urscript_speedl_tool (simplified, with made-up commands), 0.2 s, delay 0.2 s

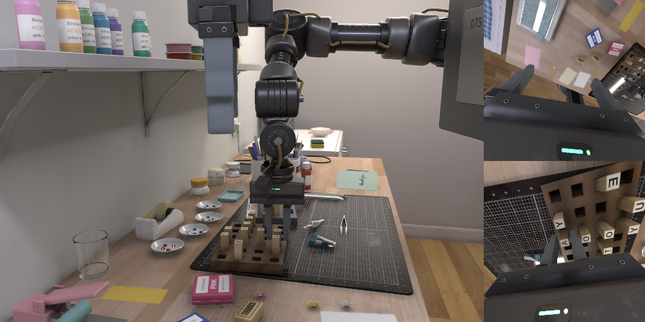R 70 337 798, 0 100 0, -98 0 18, 24. L -17 35 377, 0 100 0, 2 0 100, 110. Base. Camera 1106, 0 22 98, 100 2 0

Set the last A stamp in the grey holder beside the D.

right: speedl(in_tool([0.000, 0.000, 0.000, 0.00, 0.00, 0.00]), a=5)
right: rq_move(232)
left: speedl(in_tool([0.000, 0.000, 0.000, 0.00, 0.00, 0.00]), a=5)
left: rq_move(0)
set_base([0.000, 0.000, 0.00])
